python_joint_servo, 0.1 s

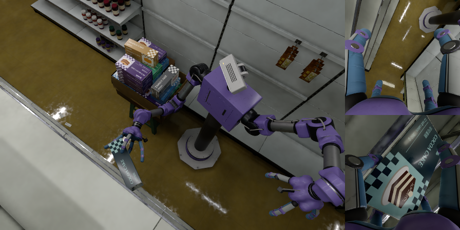R joints 24 4 108 -151 58 136, 768 -138 1232, 86 52 0, 0 0 100, 131, tips 0 -78 179, 116 0 177, 1 73 179, -124 0 174. L joints 12 145 71 -110 160 -172, 340 567 1557, 0 0 -100, 0 -100 0, 195, tips 0 110 179, 110 0 179, 0 -110 179, -110 0 179. Camera 803 264 2510, -31 -29 -91, -76 65 5
right.servo_j([0.420, 0.063, 1.884, -2.629, 1.013, 2.367])
right.gripper.move(0.131)
right.move_thumb(0.000, -0.078, 0.179)
right.move_index(0.116, 0.000, 0.177)
right.move_middle(0.001, 0.073, 0.179)
right.move_ring(-0.124, 0.000, 0.174)
left.servo_j([0.210, 2.524, 1.243, -1.918, 2.789, -3.010])
left.gripper.move(0.195)
left.move_thumb(0.000, 0.110, 0.179)
left.move_index(0.110, 0.000, 0.179)
left.move_middle(0.000, -0.110, 0.179)
left.move_ring(-0.110, 0.000, 0.179)

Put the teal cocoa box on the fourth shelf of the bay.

right.servo_j([0.441, 0.022, 1.852, -2.656, 1.002, 2.356])
right.gripper.move(0.116)
right.move_thumb(0.000, -0.048, 0.174)
right.move_middle(-0.001, 0.030, 0.169)
right.move_ring(-0.130, 0.000, 0.170)
left.servo_j([0.211, 2.523, 1.243, -1.919, 2.789, -3.011])
